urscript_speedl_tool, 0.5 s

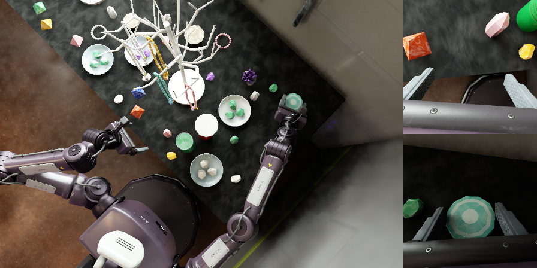R 372 1145 265, 33 56 76, 91 0 -40, 78. L -254 1099 117, 41 90 14, 57 -13 -81, 110. Camera 1161, 0 99 12, 100 0 0

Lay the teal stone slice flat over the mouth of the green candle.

speedl(in_tool([0.015, -0.010, -0.025, 0.00, 0.00, 0.00]), a=5) # right
rq_move(98) # right
speedl(in_tool([0.000, 0.000, 0.000, 0.00, 0.00, 0.00]), a=5) # left
rq_move(0) # left
